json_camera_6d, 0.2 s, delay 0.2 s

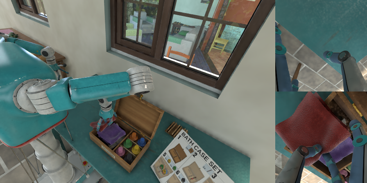R -191 193 845, -10 78 61, 79 44 -42, 8, tips 0 -8 124, 73 0 123, 0 13 125, -73 0 123. L -656 -110 1104, 1 83 55, 81 32 -49, 84, tips 0 15 123, 94 0 111, 0 -83 118, -96 0 108. Base. Camera 811, 10 -78 -61
{"right": {"position": [-0.191, 0.193, 0.845], "rotation": [0.601, -0.443, 0.665, 0.793, 0.437, -0.425], "gripper": 0.008, "thumb": [0.000, -0.008, 0.124], "index": [0.073, 0.000, 0.123], "middle": [0.000, 0.013, 0.125], "ring": [-0.073, 0.000, 0.123]}, "left": {"position": [-0.656, -0.110, 1.104], "rotation": [0.588, -0.451, 0.671, 0.809, 0.319, -0.494], "gripper": 0.084, "thumb": [0.000, 0.015, 0.123], "index": [0.094, 0.000, 0.111], "middle": [0.000, -0.083, 0.118], "ring": [-0.096, 0.000, 0.108]}, "base": [0.000, 0.000, 0.000]}

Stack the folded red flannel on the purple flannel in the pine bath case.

{"right": {"position": [-0.183, 0.198, 0.841], "rotation": [0.603, -0.443, 0.663, 0.791, 0.437, -0.428], "gripper": 0.000, "thumb": [0.000, -0.005, 0.123], "index": [0.074, 0.000, 0.122], "middle": [0.000, 0.004, 0.121], "ring": [-0.073, 0.000, 0.123]}, "left": {"position": [-0.656, -0.110, 1.104], "rotation": [0.588, -0.451, 0.671, 0.809, 0.319, -0.494], "gripper": 0.084, "thumb": [0.000, 0.015, 0.123], "index": [0.095, 0.000, 0.109], "middle": [0.000, -0.083, 0.118], "ring": [-0.096, 0.000, 0.108]}, "base": [0.000, 0.000, 0.000]}
